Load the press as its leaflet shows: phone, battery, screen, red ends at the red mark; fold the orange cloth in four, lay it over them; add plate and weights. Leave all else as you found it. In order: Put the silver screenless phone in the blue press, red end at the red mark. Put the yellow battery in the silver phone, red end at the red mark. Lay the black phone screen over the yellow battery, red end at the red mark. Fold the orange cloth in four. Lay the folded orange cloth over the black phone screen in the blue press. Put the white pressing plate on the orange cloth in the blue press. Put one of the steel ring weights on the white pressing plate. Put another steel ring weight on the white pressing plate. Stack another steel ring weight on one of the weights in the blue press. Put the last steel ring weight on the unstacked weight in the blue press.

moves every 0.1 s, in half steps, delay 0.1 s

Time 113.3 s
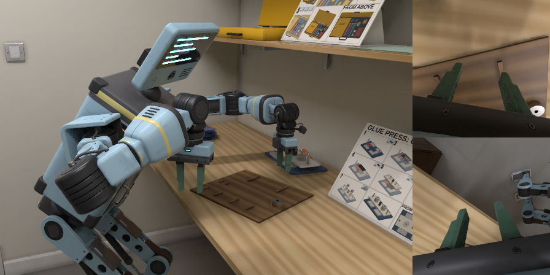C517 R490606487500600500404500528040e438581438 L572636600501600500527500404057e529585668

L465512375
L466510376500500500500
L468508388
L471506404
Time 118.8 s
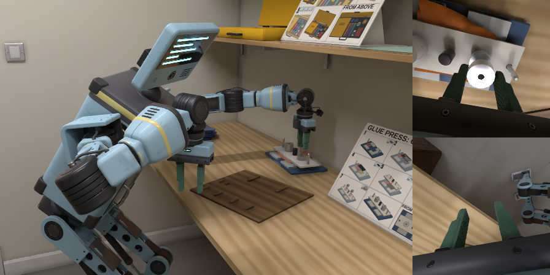C517 R489606487500600500404500527040e438581438 L603631654500600500527500404040e528582672

L500526500
L500524500
L500516500
L500506500500500500514
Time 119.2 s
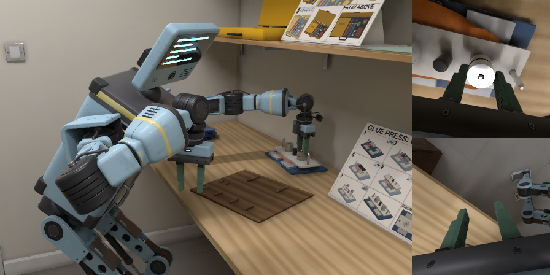C517 R489606487500600500404500527040e438581438 L603637655500600500527500404040e528585673

L500500500500500500513
hold
hold
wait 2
L498472501
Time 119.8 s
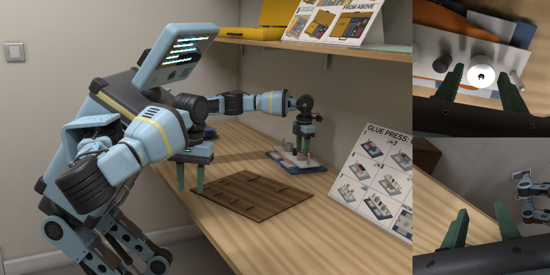C517 R489606487500600500404500527040e438581438 L603637655500600500527500404053e528586673

L492444501500500500517
L466434501
L439442500
L417448503498500501500e452480588
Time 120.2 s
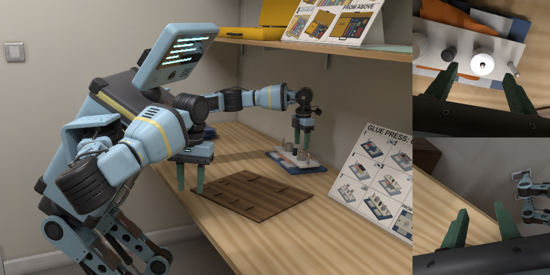C517 R490606487500600500404500528040e438581438 L600628654500600500527500404070e526582676

L401452502e446484589
L398458504e448488575
L408462502e451492561
L424468501
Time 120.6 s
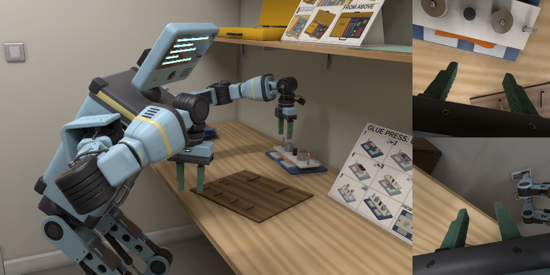C517 R489606487500600500404500527040e438581438 L581617655501600500527500404070e515578694

L445478500
L468488500
L487496500
L496500499
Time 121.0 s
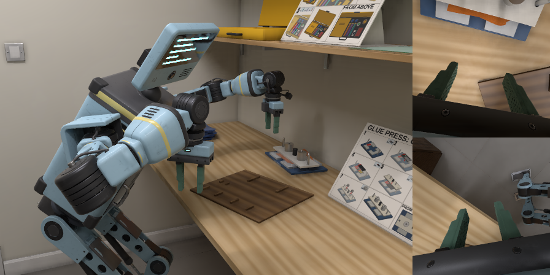C517 R489606487500600500404500528040e438581438 L568612656501600500527500404070e509577701

hold
hold
hold
hold
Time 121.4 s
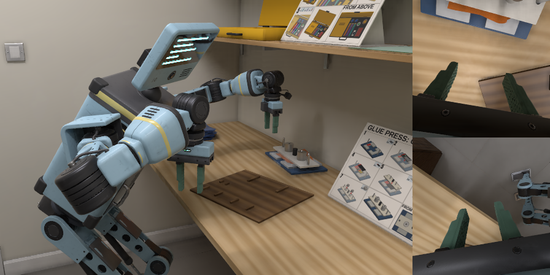C517 R489606487500600500404500528040e438581438 L568612656500600500527500404070e509577702

hold
hold
hold
hold
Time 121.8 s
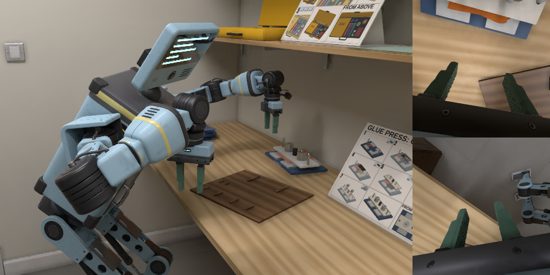C517 R489606487500600500404500528040e438581438 L568612656500600500527500404070e509578702

done
